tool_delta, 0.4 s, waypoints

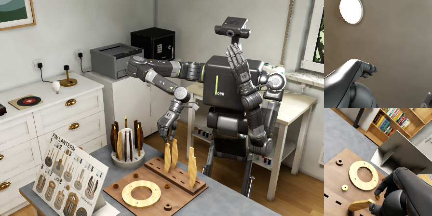R 29 823 1338, -2 100 -4, -70 -4 -71, 9, tips 15 30 125, 16 63 126, 7 44 74, -10 40 66, -22 40 59. L 327 431 1433, -34 -53 78, 22 76 61, 96, tips 15 12 123, 21 -106 124, 4 -106 125, -13 -107 122, -28 -104 102. Base. Camera 1885, 0 44 90, 100 0 0

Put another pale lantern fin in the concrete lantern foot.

R499505526503500499500t500501500i500500500m500500499r500500500l500500500 L500500500 B500500500
